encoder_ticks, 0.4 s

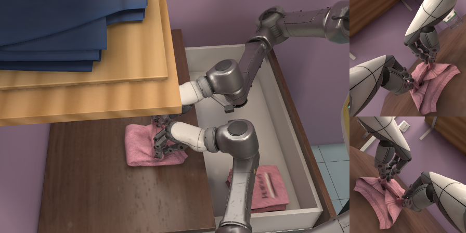R joints 26 51 -56 125 -13 -52 60, 598 -144 232, 54 8 -84, 74 44 52, 1, tips 17 41 135, 25 56 136, 7 59 134, -11 51 131. L joints 55 27 -86 115 -15 -90 85, 585 -46 232, 54 2 -84, -81 27 -52, 0, tips 17 -43 134, 27 -56 136, 7 -56 135, -11 -51 131. Torso joints 809. Base. Camera 532 589 1150, 2 -63 -77, -100 -5 1
2343,2631,1411,3475,1895,1461,2734,1,17,41,135,25,56,136,7,59,134,-11,51,131,2669,2350,1070,3362,1874,1021,3011,0,17,-43,134,27,-56,136,7,-56,135,-11,-51,131,809,0,0,2048

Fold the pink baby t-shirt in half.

2348,2635,1408,3480,1912,1454,2732,36,13,16,135,26,83,138,7,82,136,-11,86,133,2669,2351,1075,3364,1885,1022,3007,36,12,-16,134,28,-87,137,7,-83,136,-11,-86,133,809,0,0,2048
